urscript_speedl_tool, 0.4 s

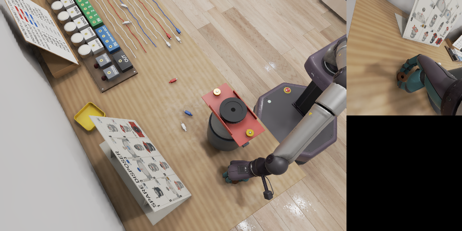R 197 1192 245, 0 100 0, -100 0 4, 26, tips 15 23 124, 24 64 125, 7 65 126, -10 40 64, -22 39 59. Base. Camera 1207, -4 91 41, 100 5 0

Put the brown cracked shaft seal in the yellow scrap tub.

speedl(in_tool([0.001, 0.001, -0.026, 0.00, 0.00, 0.00]), a=5)
rq_move(226)
set_thumb([0.000, 0.000, 0.000])
set_index([0.000, 0.000, 0.000])
set_middle([-0.002, -0.004, -0.002])
set_ring([0.000, 0.000, -0.007])
set_little([0.002, 0.003, -0.008])
set_base([0.000, 0.000, 0.000])
